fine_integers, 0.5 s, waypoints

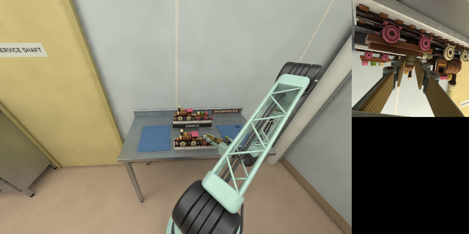R 236 -596 997, 90 -35 -25, 36 93 0, 27. Base. Camera 31 138 1691, 48 -67 -57, -81 -58 0
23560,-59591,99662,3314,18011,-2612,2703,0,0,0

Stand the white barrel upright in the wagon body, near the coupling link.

23553,-59606,99567,3336,18062,-2608,3932,10,4,-1
